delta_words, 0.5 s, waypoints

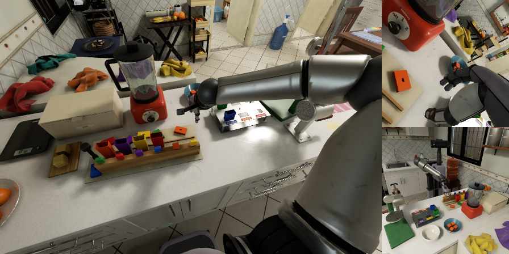R 15 423 410, -1 100 -1, -24 0 97, 44, tips 13 11 105, 20 68 105, 5 67 105, -8 34 55. Base. Head -16 50. Camera 563, 0 77 64, 100 0 0

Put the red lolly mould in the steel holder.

R left 151 down 10 near 62 cw 1 open 1t500500500i500500500m500500500r500500500 B500500500
